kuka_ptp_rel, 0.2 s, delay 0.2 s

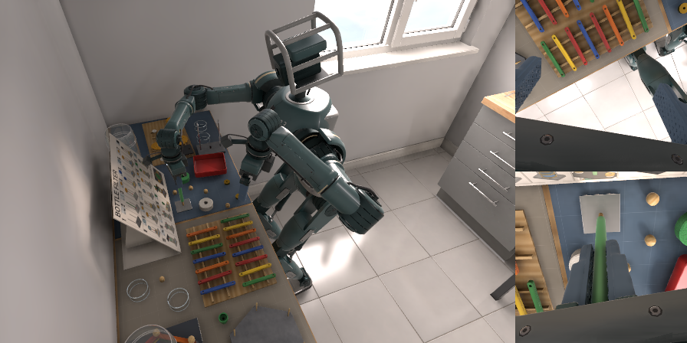R joints 92 8 -86 75 -89 94 55, 496 14 130, -1 0 -100, 20 -98 0, 12. L joints 152 72 -108 120 -53 106 14, 302 287 340, 13 -11 -99, -64 -77 0, 110. Torso joints 331. Base. Camera 496 884 979, -24 -68 -69, -95 32 2

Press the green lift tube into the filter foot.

R: PTP_REL {A1 2.98, A2 2.09, A3 1.88, A4 0.08, A5 2.11, A6 3.22, A7 -2.07}
R: GRIP(0.0)
L: PTP_REL {A1 -0.01, A2 0.06, A3 -0.01, A4 0.00, A5 -0.02, A6 0.02, A7 -0.04}
